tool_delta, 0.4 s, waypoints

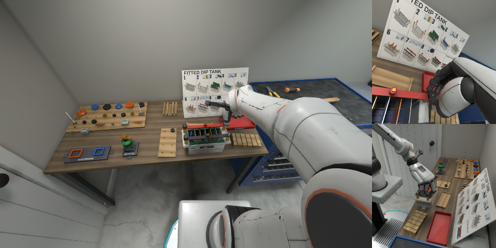R 206 559 510, -1 100 2, 31 -1 95, 13, tips 16 50 175, 35 82 177, 9 88 178, -14 59 80, -31 59 73. Base. Camera 710, 0 75 66, 100 0 0

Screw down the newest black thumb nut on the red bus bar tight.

R499501500500499535487t513530489i496487495m499482492r500501499l500500499 B500500500
